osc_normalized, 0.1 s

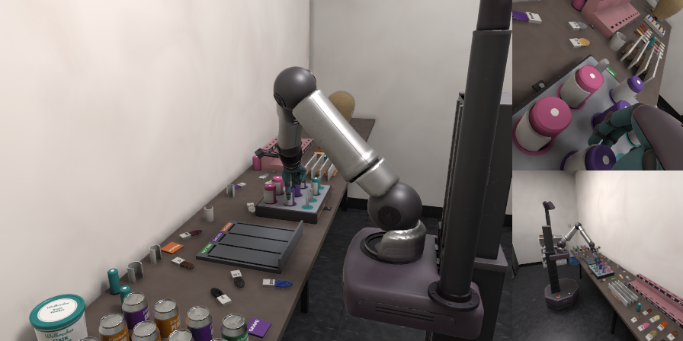R 416 -413 84, -1 1 -100, 14 -99 -1, 41, tips 15 18 124, 24 73 125, 7 74 125, -10 43 56, -22 42 51. Base. Camera 55 900 642, 33 -89 -33, -94 -34 -3

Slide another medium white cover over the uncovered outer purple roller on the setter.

[0.007, 0.009, 0.084, 0.001, 0.002, 0.034, -0.03, 0.000, 0.000, 0.000, 0.000, 0.000, 0.000, 0.000, 0.000, 0.000, 0.000, -0.006, 0.015, 0.003, -0.002, 0.009, 0.000, 0.000, 0.000]
